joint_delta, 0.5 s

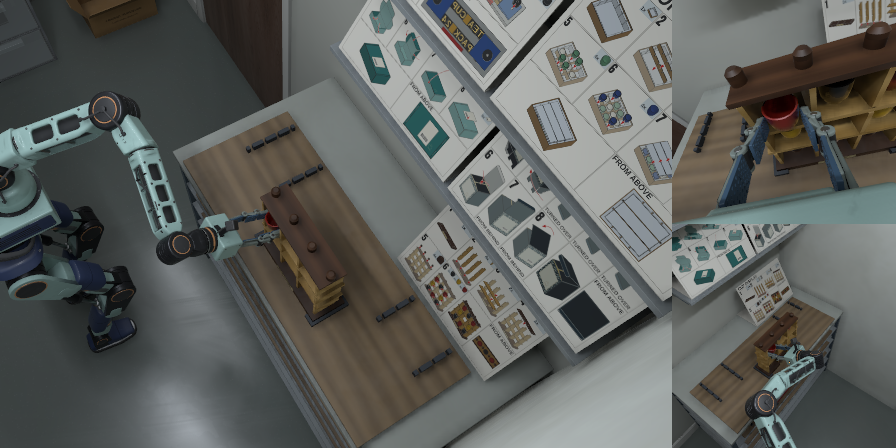R joints 15 66 -72 94 124 90 69, 550 -457 213, 87 0 -50, -1 -100 0, 52. Torso joints 374. Base. Camera 220 -1092 1744, 28 32 -90, 83 -55 7

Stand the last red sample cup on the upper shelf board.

R508495490531492531477500 B500500500
